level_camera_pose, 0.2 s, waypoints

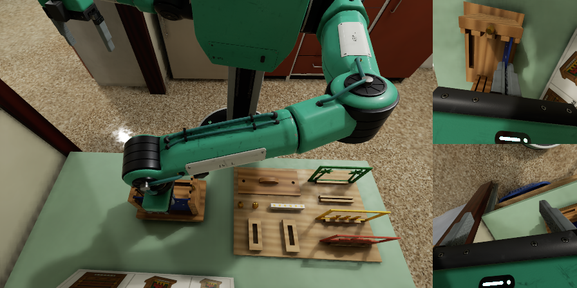R -348 320 528, 0 100 0, 97 0 -25, 110. L -128 520 162, -1 100 0, -5 0 -100, 2. Base. Camera 656, -2 85 53, 100 2 0
R413580382500600500597500475110 L468630291499600500495500400002 B500500500

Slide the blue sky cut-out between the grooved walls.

L468631291499600500495500400017
